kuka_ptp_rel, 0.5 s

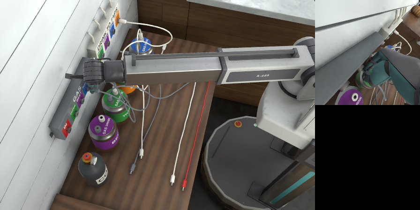R joints -39 95 300 -27 -90 101, 734 449 1065, 6 25 -97, 50 -85 -18, 9, tips 13 33 122, 21 55 121, 6 59 123, -8 28 64, -18 31 56. Torso joints 709. Base. Camera 150 905 2155, 26 -42 -87, -85 -53 0

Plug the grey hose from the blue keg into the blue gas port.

PTP_REL {A1 -0.36, A2 0.29, A3 -19.1, A4 -0.29, A5 0.80, A6 0.34}
GRIP(0.0)
SET_thumb({thumb_x -1.1, thumb_y 0.0, thumb_z -0.3})
SET_index({index_x 0.0, index_y -1.4, index_z 0.1})
SET_base({forward 0.7, left 0.3, turn_left -0.02})
